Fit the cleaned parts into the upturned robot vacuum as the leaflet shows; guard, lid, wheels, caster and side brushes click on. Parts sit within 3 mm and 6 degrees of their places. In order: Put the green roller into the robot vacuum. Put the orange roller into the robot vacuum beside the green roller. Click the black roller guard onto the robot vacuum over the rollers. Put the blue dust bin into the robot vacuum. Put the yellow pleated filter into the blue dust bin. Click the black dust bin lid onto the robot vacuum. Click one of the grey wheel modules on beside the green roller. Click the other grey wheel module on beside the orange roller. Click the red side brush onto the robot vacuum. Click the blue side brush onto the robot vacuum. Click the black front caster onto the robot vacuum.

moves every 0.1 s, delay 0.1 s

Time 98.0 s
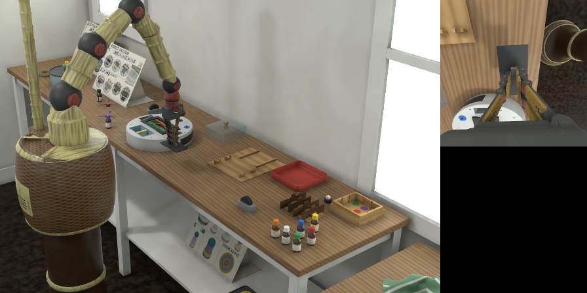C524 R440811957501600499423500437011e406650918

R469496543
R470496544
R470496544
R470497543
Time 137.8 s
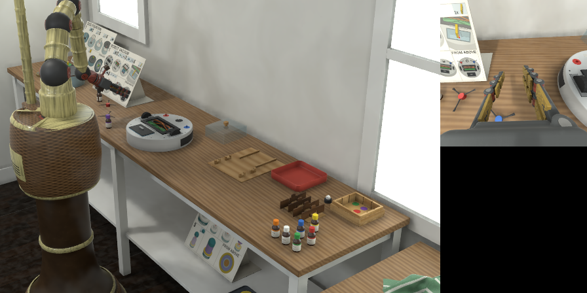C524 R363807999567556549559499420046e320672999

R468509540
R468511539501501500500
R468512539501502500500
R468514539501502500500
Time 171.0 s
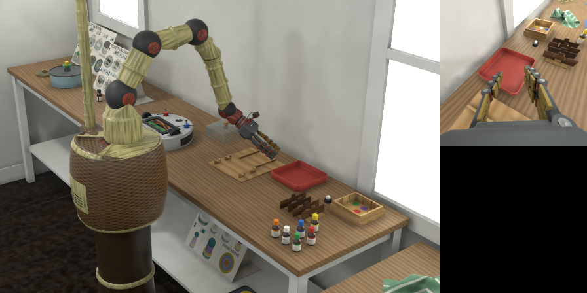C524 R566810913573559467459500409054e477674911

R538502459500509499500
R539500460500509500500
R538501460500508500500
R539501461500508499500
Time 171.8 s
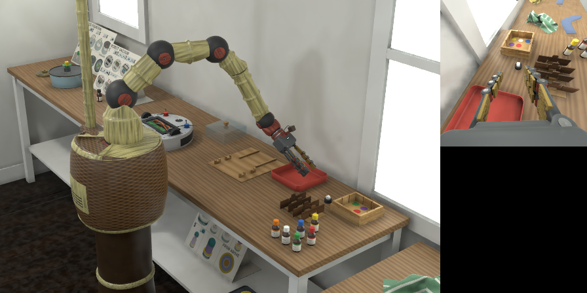C524 R600816880562559449437499422054e497690895

R533513465500506499500
R529510470500505499500
R520507479500503499500
R511503488500502499500
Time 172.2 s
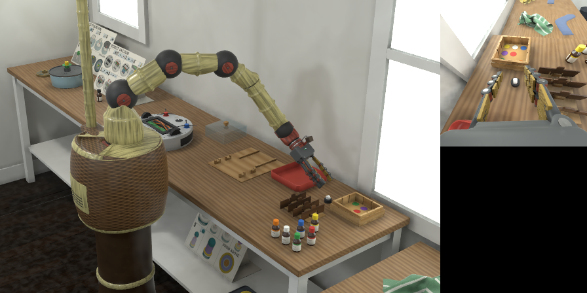C524 R613822866558559444431500428054e504701888

R504499496
R500498500
hold
hold
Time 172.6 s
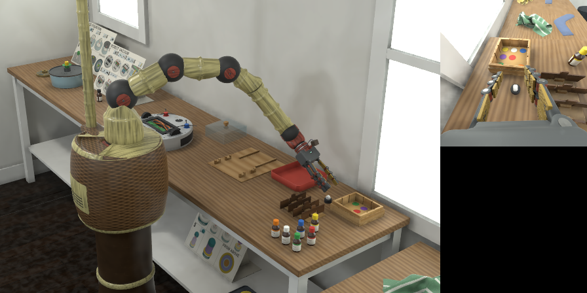C524 R614822865558559444430500428054e504703887

hold
hold
hold
R497497502
hold
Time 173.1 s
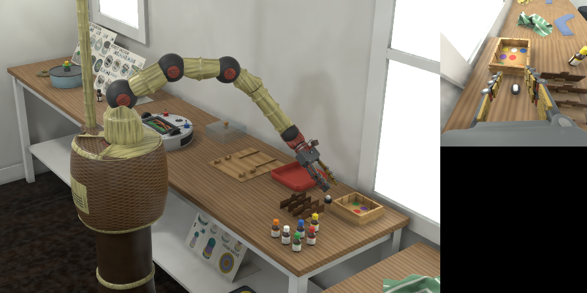C524 R614822865558559444430500428054e504703887

R497498501
hold
hold
R497504500500502500500
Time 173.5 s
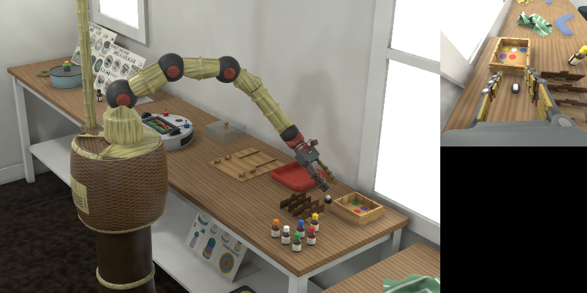C524 R614822866558559444430500428054e504703888

R496511501500503500500
R494520502500504500500
R493525503500505500500
R494524502500505500500
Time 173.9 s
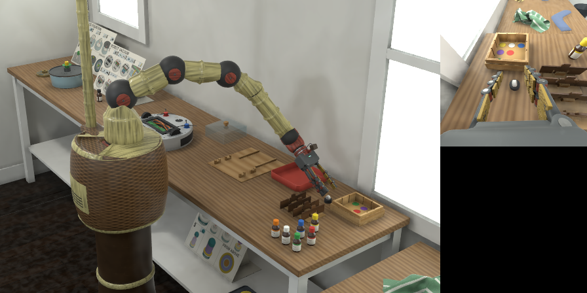C524 R612832866553559440425499434054e506711890

R496517502
R497510501
R498505500
hold
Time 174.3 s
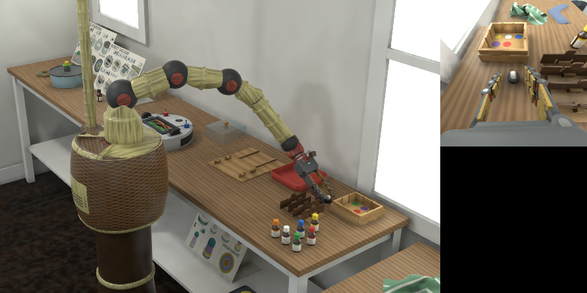C524 R612837867553559439424500435054e506717890

hold
R499498500
R499496500
R500496500500500499500
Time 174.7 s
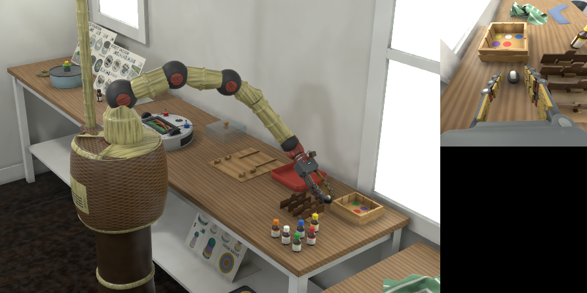C524 R612836867553559439424499434054e506718890

hold
R498497500
R498496500500500500466
R498497500
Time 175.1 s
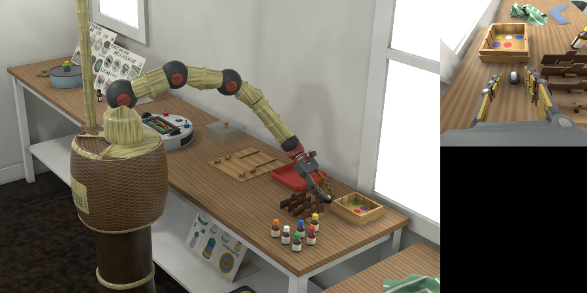C524 R612836867553559439424500435054e506717890

hold
hold
hold
hold
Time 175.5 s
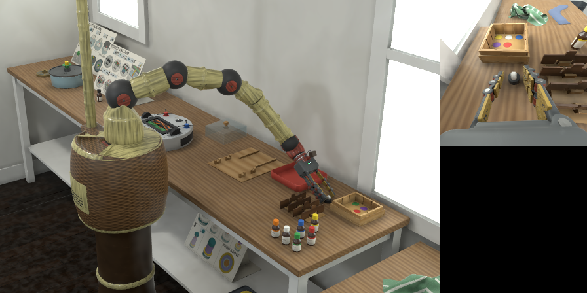C524 R612836867553559439424500435041e506717890

hold
hold
hold
hold
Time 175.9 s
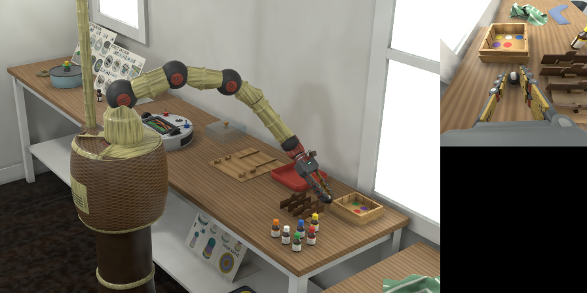C524 R612836867553559439424500435030e506717890

hold
hold
R498493500
R497488500
R494481504500499500500
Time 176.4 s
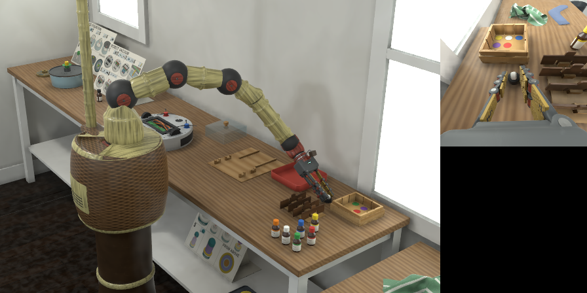C524 R612834867553559439424500434030e506715890

R489476510500498500500
R482471518500497500500
R475470525500497500500
R470470531500495500500
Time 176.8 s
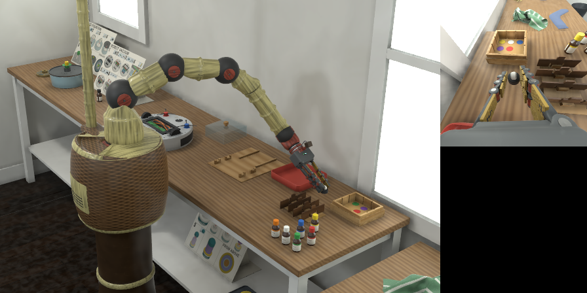C524 R605823874556559442428501431030e502701894

R467472535500494500500
R466475537500494501500
R465479537499494501500
R464484538499493500500
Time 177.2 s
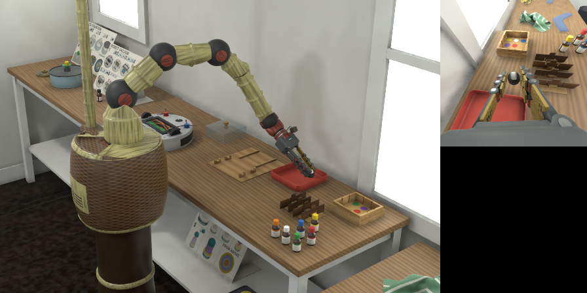C524 R591813889561559447435500424030e492686901

R462490540500492500500
R461494541500492501500
R461497541500492501500
R462498541500492500500
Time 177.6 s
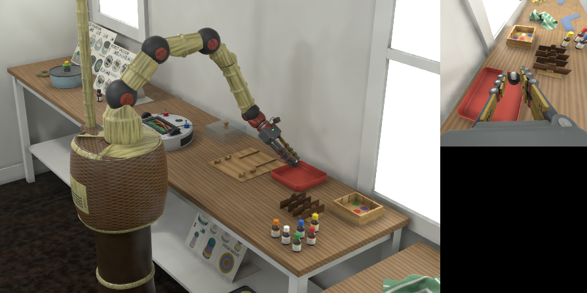C524 R575810906567559455445500417030e482678910

R461499540500491500500
R461499540500490500500
R462498540500490500500
R462498541500490501500
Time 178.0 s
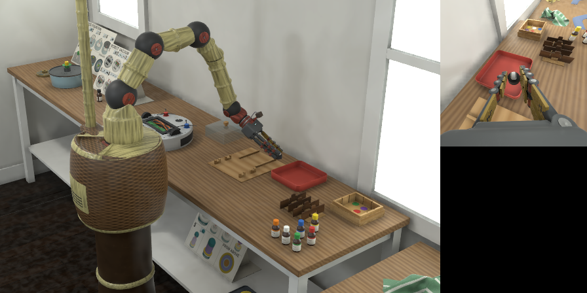C524 R558810924573558465457500410030e472675919

R462498541500490501500
R462498540501490500500
R462499540501490500500
R462498540500489500500
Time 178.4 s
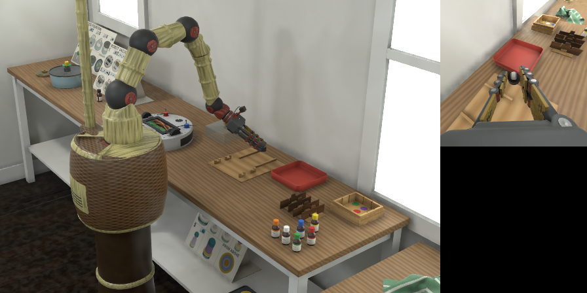C524 R541810941578559476471500404030e460672927

R463498540500489501500
R463498540500489501500
R462498539500489500500
R462498539501488500500
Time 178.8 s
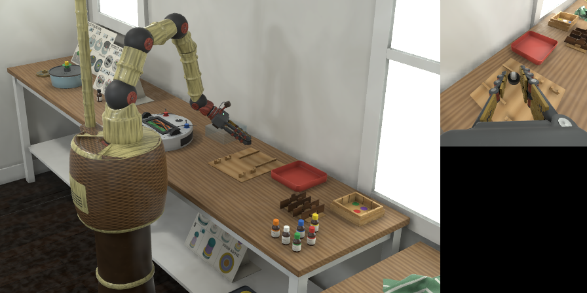C524 R525809959580558489487499401030e448671935

R462497540501488501500
R462497540500489501500
R462498540500489500500
R462498540501488500500
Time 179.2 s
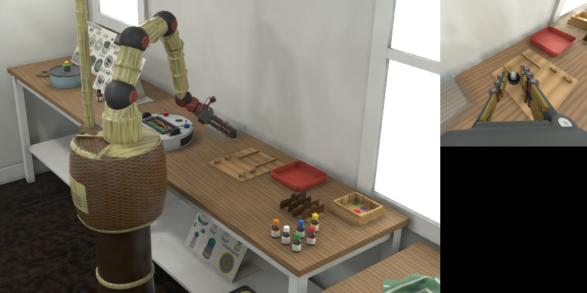C524 R506809979581559504506500400030e437670940

R462498540501488500500
R462498540500489501500
R462498540500489501500
R463497540501488500500
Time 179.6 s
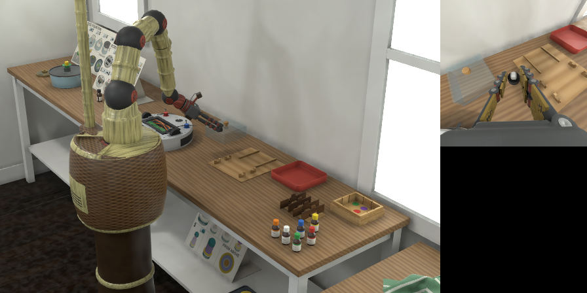C524 R490809996579559517522500402030e426670945

R462497539501488500500
R462497539500489500500
R462497540500489500500
R462498540501489501500
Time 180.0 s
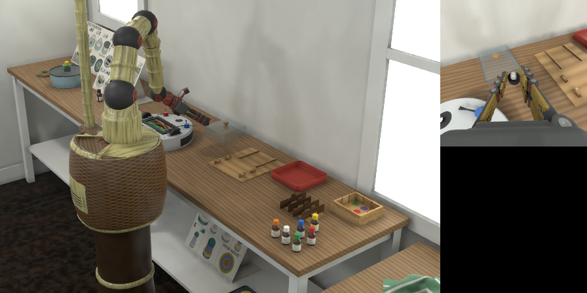C524 R473808999575559530537499407030e416672949

R462498539501490501500
R462497539500490500500
R462498539500490500500
R462499538501490501500
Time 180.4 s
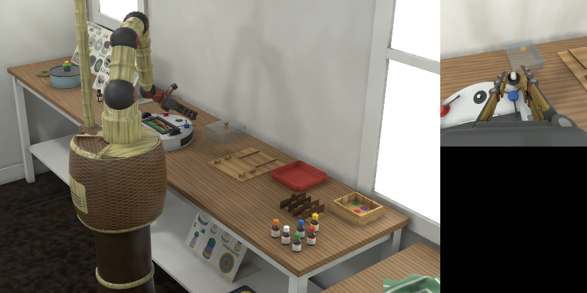C524 R456808999570559540550499413030e407674953

R464501537501491501500
R471504530500492500500
R479508521500494500500
R487507512501496501500
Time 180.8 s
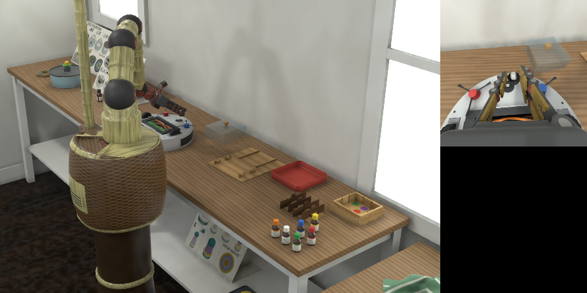C524 R446811999566559546558499418030e401679957

R494505504
R499502499
hold
hold
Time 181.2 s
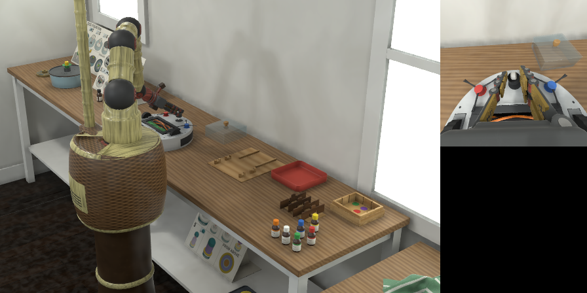C524 R444813999565559548559500419030e400681957

hold
Re499502511
Re499502511
hold
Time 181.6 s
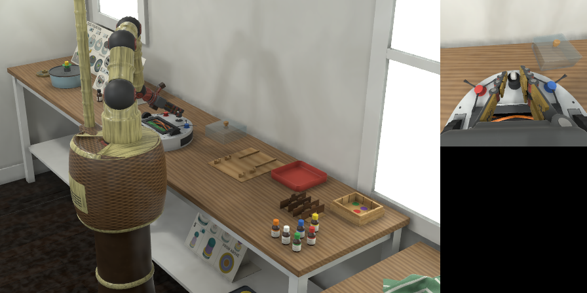C524 R444813999565559548559500419030e400680959

hold
R500502498
R500505497500499500500
R500506497
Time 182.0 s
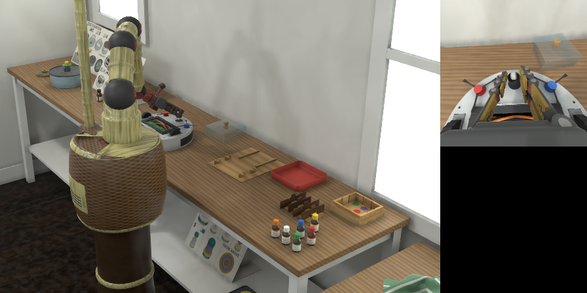C524 R444815999565559548559500420030e400681959

R500504498
R500503498
R500503498
R500502498
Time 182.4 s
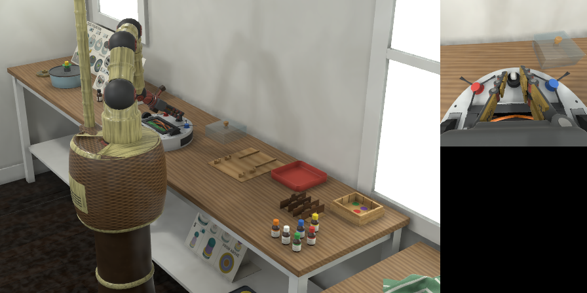C524 R444817999565559548560500420030e400683960

R500503499
R500501500
hold
hold
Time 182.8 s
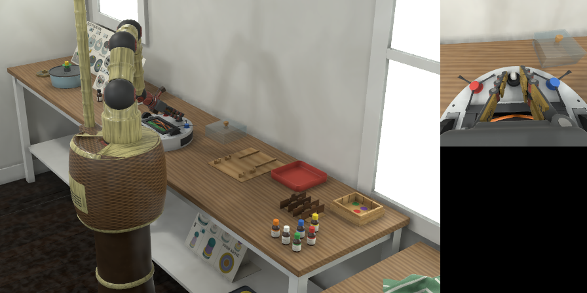C524 R444818999565559548560500420030e400684960

hold
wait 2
R501497498
hold
R501498498
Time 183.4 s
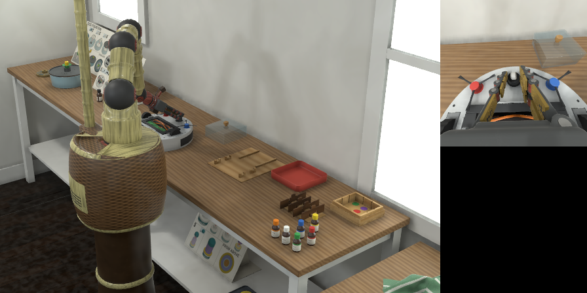C524 R444818999564559548560500420030e400684960

hold
hold
R501501498
R501503498
R501505498
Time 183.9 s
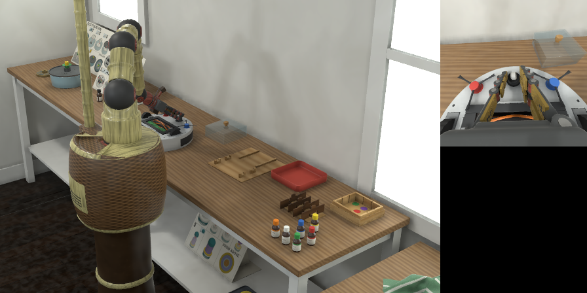C524 R444818999565559549560500420030e401684960

R501507498
R501509499
R502511499
R502511499
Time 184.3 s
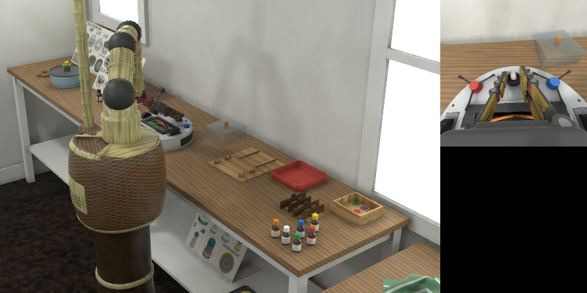C524 R444819999565558549560500420030e400686961

R503511499499500501500
hold
hold
R502503498
R502497497
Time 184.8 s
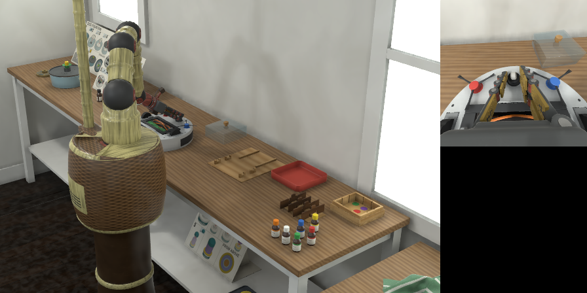C524 R444819999566558549559500420030e400686961

R501496497
hold
R501496497
hold
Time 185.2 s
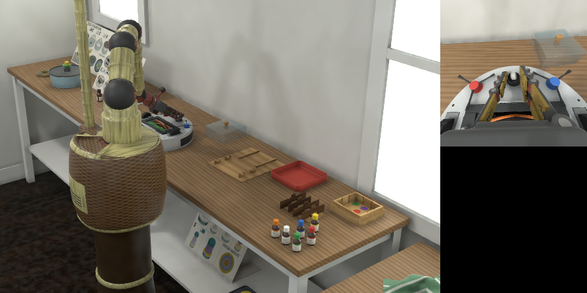C524 R444819999564559548560500420030e400684960

hold
R500497497500500500500
hold
hold
hold
R500497497500500500511
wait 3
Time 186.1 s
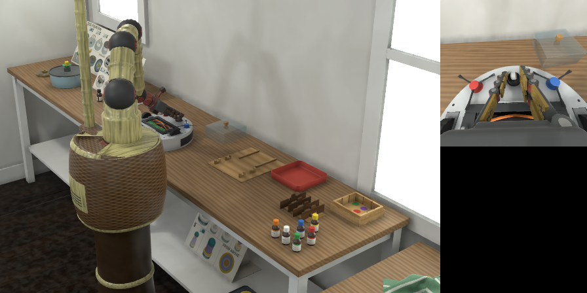C524 R444819999564560548560500420030e400684960

hold
hold
R499499499
hold
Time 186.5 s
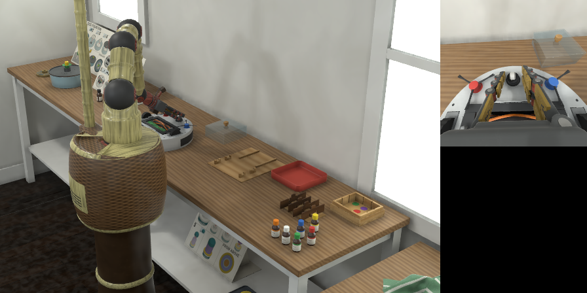C524 R444818999564560548560500420041e400684960

hold
hold
R500497498
hold
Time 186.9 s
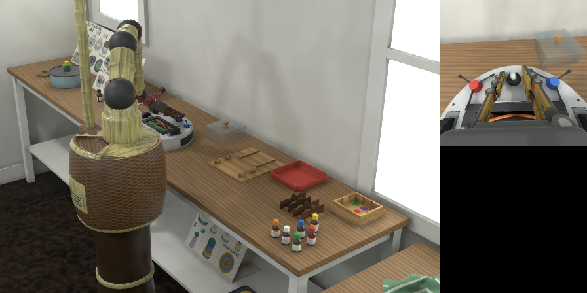C524 R444818999564560548560500420041e400684960

hold
R501495498
R501491498500501499500
R501483498
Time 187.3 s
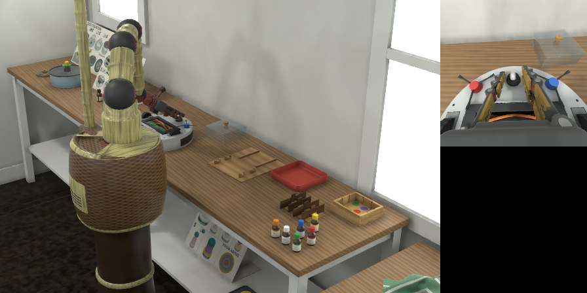C524 R444817999565559548559500420041e400683960

R499477497500500500500
R496469495
R493464493500500500529
R487461489
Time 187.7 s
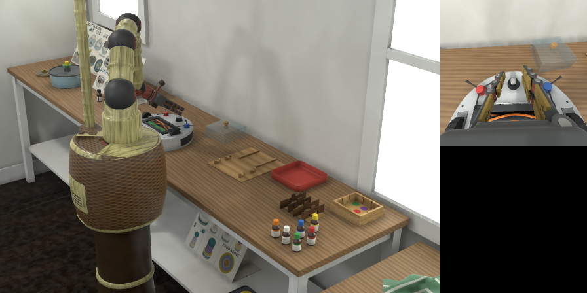C524 R442803999565559548560500420041e399673955

R481462486
R479463484
R480466484
R485475488
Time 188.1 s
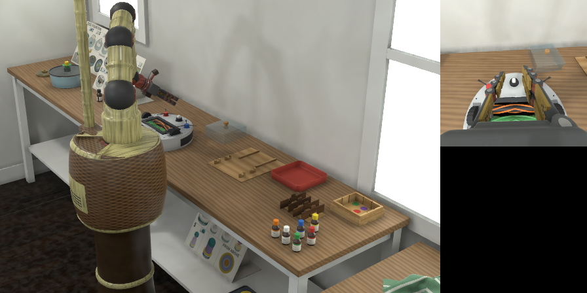C524 R435790999565559548560500420048e395660946

R491484492
R496492496
hold
hold
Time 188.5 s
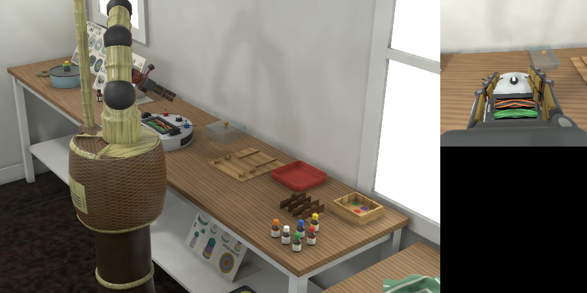C524 R433786999565559548560500420070e393656944

hold
hold
R499498497
hold
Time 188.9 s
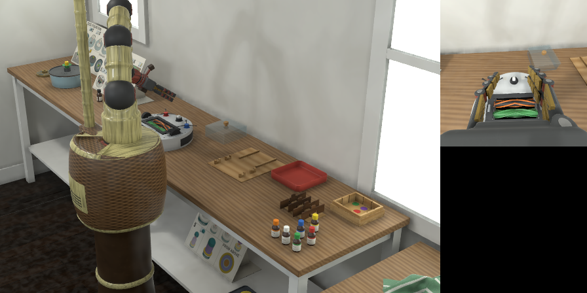C524 R432786999565559548560500420070e393656944

R499498498
hold
hold
hold
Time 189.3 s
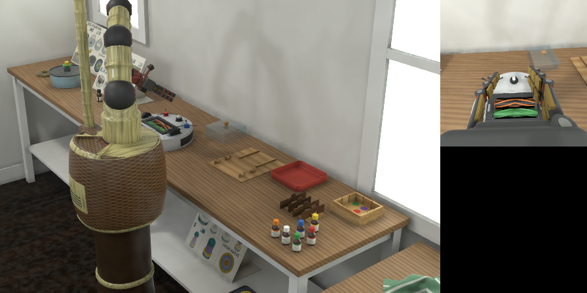C524 R432786999565559548560500420070e393656944

hold
hold
hold
hold
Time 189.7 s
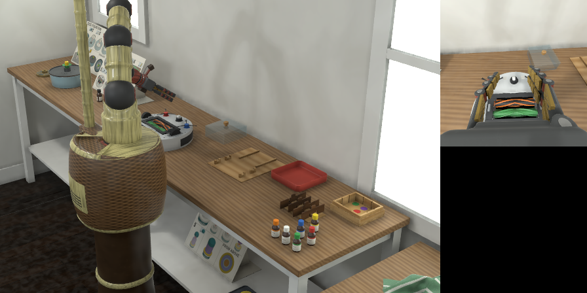C524 R432786999565559548560500420070e393656944

done
